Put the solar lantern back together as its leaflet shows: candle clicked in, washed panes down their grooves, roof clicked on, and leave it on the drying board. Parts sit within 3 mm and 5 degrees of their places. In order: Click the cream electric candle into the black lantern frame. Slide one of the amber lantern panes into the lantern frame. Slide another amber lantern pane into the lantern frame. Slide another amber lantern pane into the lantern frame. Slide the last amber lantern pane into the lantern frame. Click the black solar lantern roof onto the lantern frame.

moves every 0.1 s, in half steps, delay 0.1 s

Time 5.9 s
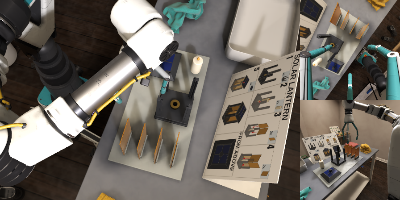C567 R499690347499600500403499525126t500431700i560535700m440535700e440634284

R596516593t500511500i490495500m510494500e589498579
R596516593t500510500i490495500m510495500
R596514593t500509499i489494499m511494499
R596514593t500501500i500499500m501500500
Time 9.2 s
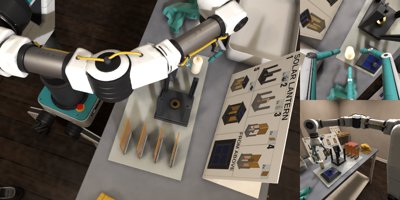C567 R547730393500600500403500525068t500460700i535520699m465520699e482652332

R499518504t500512500i490494500m510494500
Rt500512500i490494500m510494500
Rt500505500i491495500m504498500
Rt500501500i496498500m504498500
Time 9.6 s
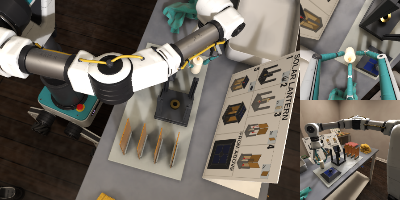C567 R547735393500600500403500525040t500475700i523513699m477513699e482655332

Rt500506498i494496498m505497498
Rt500519494i482489493m520489493
Rt500529489i469481486m532482486
Rt500524492i473483489m526484489
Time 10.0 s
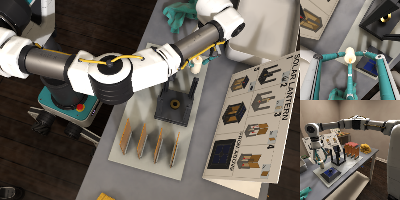C567 R547735393500600500403500525033t500477699i520513699m481511699e482655332

Rt500520493i475483489m524485490
Rt500519494i475482489m524484490
hold
hold
R499484502
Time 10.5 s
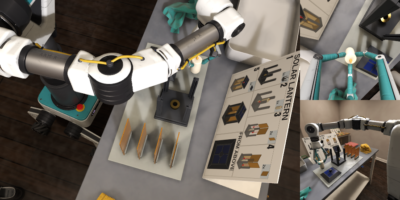C567 R547735393500600500403500525031t500479698i520513699m482511698e482655332

R499464502
R499428502
R497396501
R496370499
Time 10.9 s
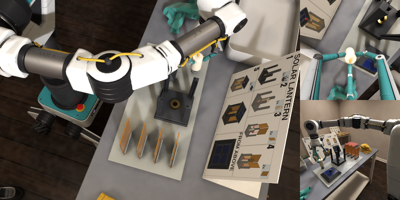C567 R547728393500600500403500525031t500479698i520513699m482511698e482653332

R495356496
R489352485
R481356471
R466380441i475481489
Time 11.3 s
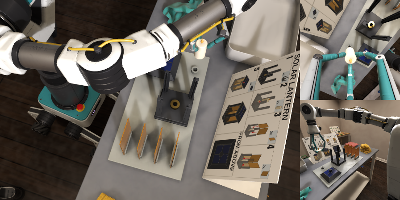C567 R547707392500600500403500525031t500479698i520513699m482511698e480641332

R453408412e456452428
R441446388
R434474374t500521494i473480488m526484489
R432504374t500520494i475481489m524485490
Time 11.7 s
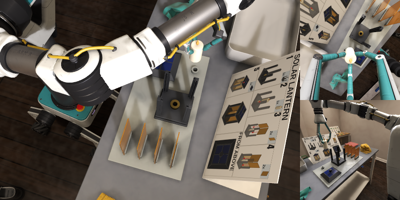C567 R538689376501600500403501525031t500479698i520512699m482511698e472632321

R435528381t500523493i472479487m527483488
R450568411t500526491i468478484m530481486
R468604446t500524492i470479486m528482488
R484626476t500520494i475482489m523485491
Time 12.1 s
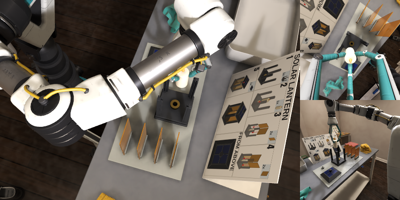C567 R528696356501600500403501525031t500479698i520512699m482511698e461635301

R494626493
R497606501499500502500
R497586503e502540490
R497560503e502526494
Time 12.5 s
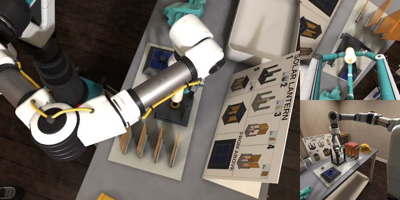C567 R527717354499600500403499525031t500478699i520512699m482511698e460645296

R499538504
hold
R499506504
hold
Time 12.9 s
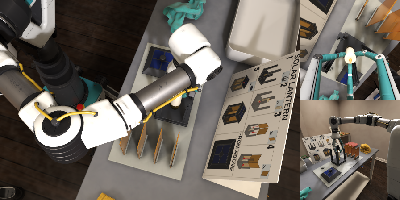C567 R527724354499600500403499525031t500478699i520512699m482511698e460648296

hold
R499498502
hold
R499500502
R502504501501500503500
R502508501
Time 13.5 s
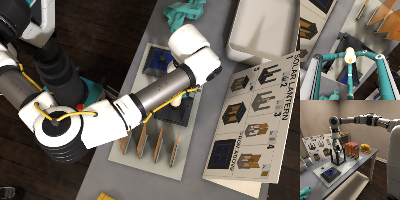C567 R527724354499600500403499525031t500478699i520512699m482511698e460649296

R502510501503500503500
R501508503
R499508502
R499508502
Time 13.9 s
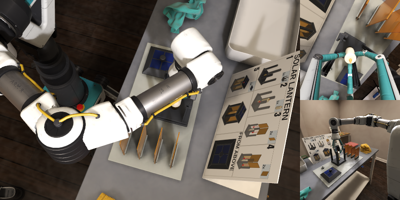C567 R527726354498600501403497525031t500478699i520512699m482511698e461650296

R499510504i475481489m522484491
R499508504
R499508504
hold
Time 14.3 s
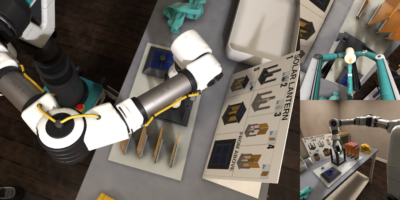C567 R527728354497600502403497525031t500478699i520512699m482510698e461651296

hold
hold
R499506502
R497514501
R497516501
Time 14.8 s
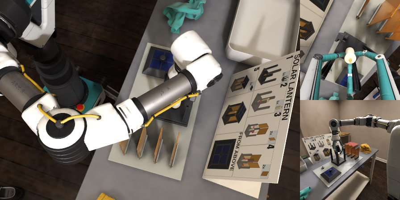C567 R527729354498600502403497525031t500478699i520511699m482510698e461652296

R497516501t500522493i474480488m524484490
R499518502t500525492i470478486m528482488
R499520502t500528491i467476484m531480486
Rt500530490i465476483m533479485
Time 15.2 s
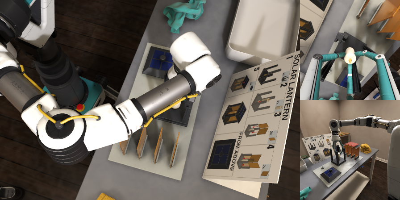C567 R527730354498600502403498525031t500478699i520511698m482510698e461652296

Rt500529490
R497508501t500530489i464480484m534481485
R497498501
R497494501
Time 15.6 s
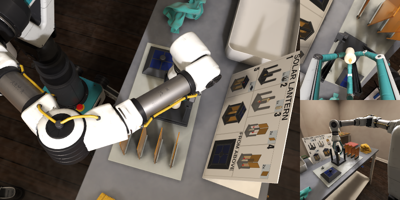C567 R528730354498600502403498525031t500478699i520511698m482510698e461653296

R497492503
R497492503
R497492503i464478483m535480484
hold
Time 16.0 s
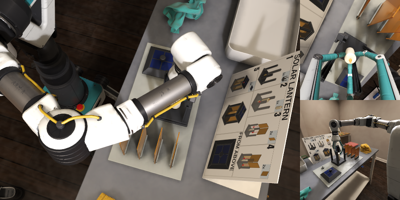C567 R528730354498600502403497525031t500478698i520512699m482510698e461652296

hold
R497494503t500515495i481489493m518489493
R497498503t500501500i500500501m500500501
Rt500499500i501501500m499501500
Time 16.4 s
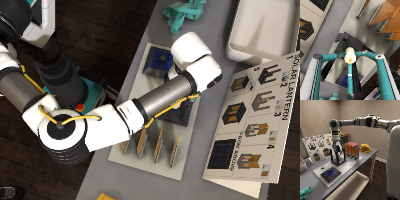C567 R528730354498600502403497524032t500478698i520512699m482510698e461652295

R499494504t500499500i501501500m499501500
R499484502t500499499i501501499m499501499
R499466502t500499500i502501500m498501500
R499434502t500499500
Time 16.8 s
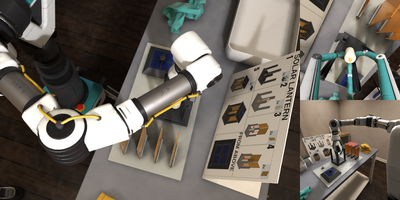C567 R527728354498600502403497525037t500475698i522513699m480512698e461652296

R497406501i501501500
R486386492t500499500m498501500
R470384479t500498500i501500500m498502500
R439414454t500498501m498502501
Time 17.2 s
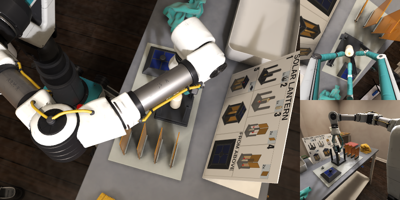C567 R526713353498600502403497525040t500474699i523514699m478513699e460646296

R411454432498500499500
R393482416e393496416
R385494411498500499500m499500500e383506414
R384496413e380510424
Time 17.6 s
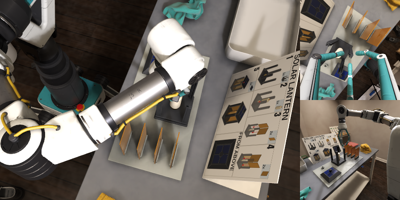C567 R512704341499600501403499525043t500472700i524514699m476514700e447641286

R385500415498500499500e375516430
R396506422
R407516430
R431532451
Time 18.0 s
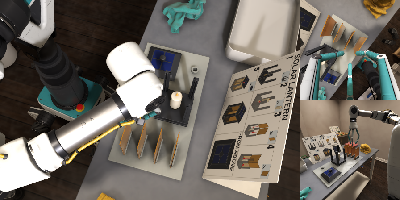C567 R493705326501600501403500525043t500472700i524514699m475514699e425643273

R455542467
R476540484
R489530496
R496516500
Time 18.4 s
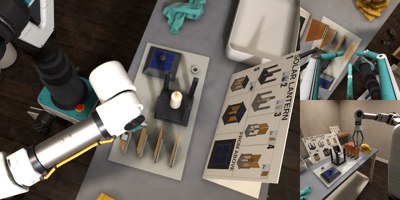C567 R485712320500600501403500525043t500472700i524514699m475514699e414648268

hold
hold
hold
R499510504t500503500i498499500m502499500
R501522503t500506500i496498500m504498500
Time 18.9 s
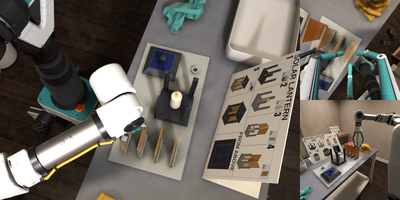C567 R485713320500600500403500525043t500472700i524514699m475514699e414649268

R499536502
R499540502t500506500i496498500m504498500
R499534502t500506500i496498500m504498500
R499522504t500506500m504498500
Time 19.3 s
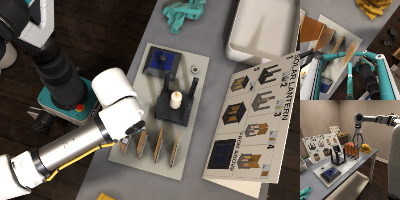C567 R485719320500600500403499525033t500478700i520512699m479512699e414651268

R499510504t500506500i497498500m504498500
Rt500506500i497498500m504498500
Rt500505500i497498500m504497500
Rt500506500i497498500m504497500
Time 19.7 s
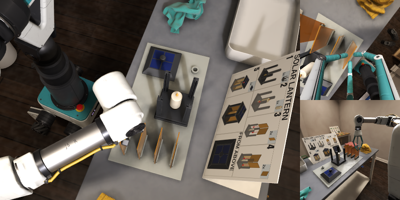C567 R485722320500600500403499525021t500486700i516509699m484510699e414653267

Rt500505500i497498500m504497500
Rt500506500i497498501m504498500
Rt500506499i497498500m504498500
Rt500500499i496498500m504498500
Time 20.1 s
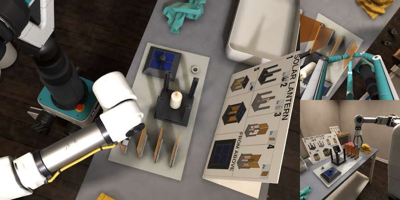C567 R485722320500600500403500525011t500492700i512507699m489506700e414653267

Ri495497500m505497500
Ri499500500
Rm505496500
Ri502501500m505496500
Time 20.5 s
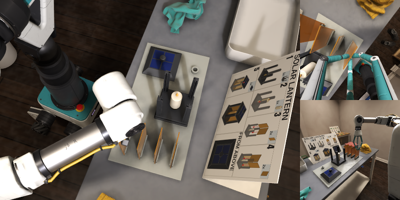C567 R485722320500600500403500525006t500491700i509505700m492505700e414653267

Rt500507497i490494496m509494495
Rt500514495i480488492m517489491
Rt500520492i475485488m523486487
Rm522486488
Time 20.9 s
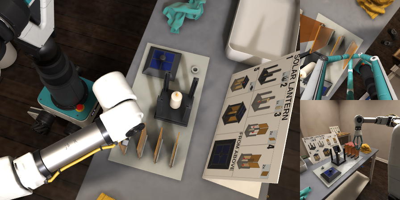C567 R485722320500600500403500525001t500492699i506504698m496504699e414653267

R500490504
R500476504
R501446503
R499410502e495466502
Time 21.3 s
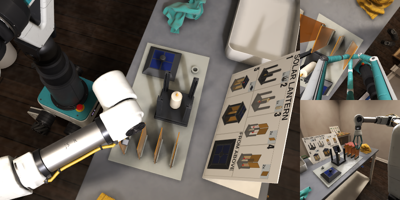C567 R485720320500600500403500525000t500493699i504504698m496503699e414652268

R499380504e497454507
R501358507e504444512
R507352516e517444517
R517348526e533438526
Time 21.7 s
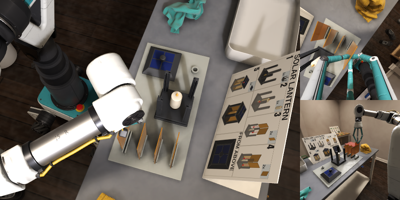C567 R486700320500600501403500525000t500493699i504504698m497503699e414645269

R533366548e556436538
R555394574e579436551
R573430598499500502500e590428566
R586462614e601438577
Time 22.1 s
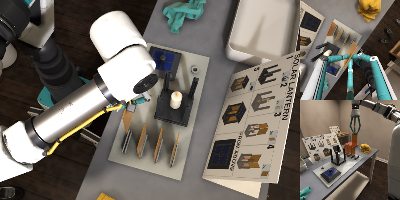C567 R492679328500600501403499525000t500493699i504504698m497503699e423633275

R587484617499500502500e600454579
R583496611501500503500e596472577
R573502596
R560508580
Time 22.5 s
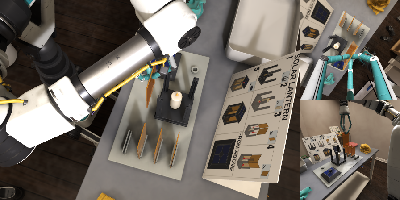C567 R507676347497600500403497525000t500493699i504504698m497503699e441624289

R543514558
R524516536
R511514520
hold
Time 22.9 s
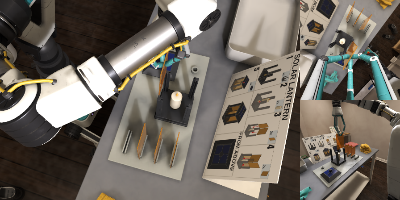C567 R515678357497600501403497525000t500493699i504504698m497503699e451623298

hold
hold
hold
R499500504
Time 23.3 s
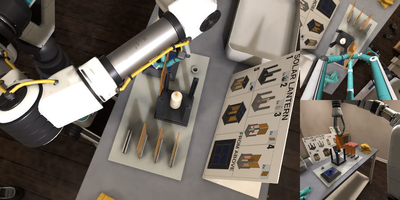C567 R515679357498600501403497525000t500493699i505504698m497503699e452624298

R500504504498502499500
R500510506496502499500
R500510506
R500508506
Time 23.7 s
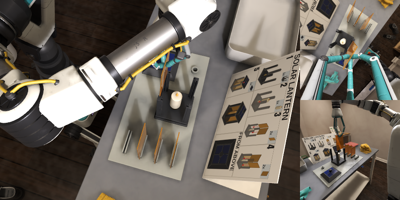C567 R515680357498600500403498525000t500493699i505504698m497503699e452624298

R500506504
R499508504
R499508504
R499506504m522487488
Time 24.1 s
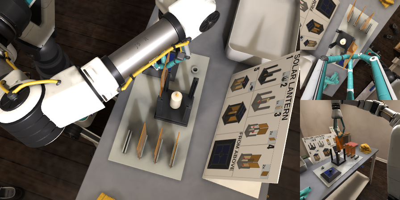C567 R515682357498600500403498526000t500493699i504504698m497503699e452624298

R499504502
hold
Rm521486488
hold
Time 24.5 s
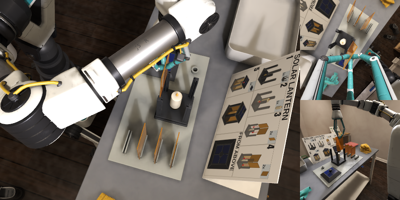C567 R515683357498600500403498526000t500493699i505504698m497504699e452625298

R499498504
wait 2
R499508504
R499522504
R497550501
R497574501
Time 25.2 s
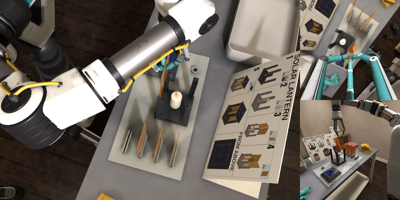C567 R515684358498600499403498525000t500493699i505504698m497504699e452626298

R497594501
R499600504
R499596504
R497584503e504534489
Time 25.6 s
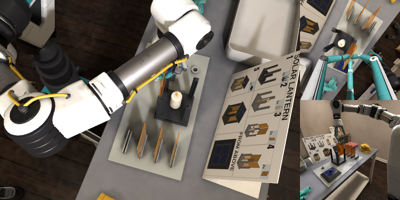C567 R515700357498600499403498526000t500493699i505504698m497504699e454633295

R497570503
R497556503
R499538504
R499524502
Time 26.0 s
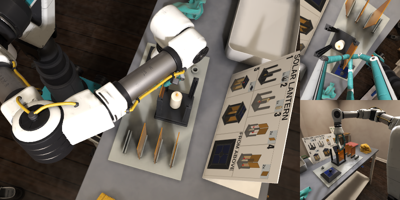C567 R515712357498600499403498526000t500493699i505504698m497503699e455638294

R499512502
hold
hold
R499498504t500514494i483489492m518489491
